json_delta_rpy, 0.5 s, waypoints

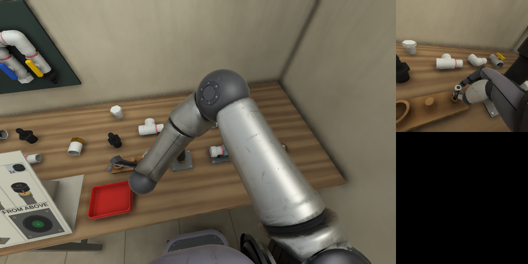R 437 124 55, 37 43 -82, 76 -65 0, 0, tips 13 32 104, 13 50 105, 5 37 54, -8 35 49. Base. Head -9 55. Camera 122 -11 624, 56 -9 -82, -16 -99 0

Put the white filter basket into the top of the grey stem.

{"arm": {"position": {"x": -0.7, "y": -24.4, "z": 132.1}, "rotation": {"roll": 0.1, "pitch": 0.0, "yaw": -10.1}, "thumb": {"thumb_x": 0.3, "thumb_y": 6.8, "thumb_z": -2.2}, "index": {"index_x": 0.7, "index_y": -4.8, "index_z": -1.4}, "middle": {"middle_x": 0.0, "middle_y": 0.5, "middle_z": 0.1}, "ring": {"ring_x": 0.0, "ring_y": 0.4, "ring_z": -0.5}}, "base": {"forward": -0.4, "left": 0.0, "turn_left": 0.0}}
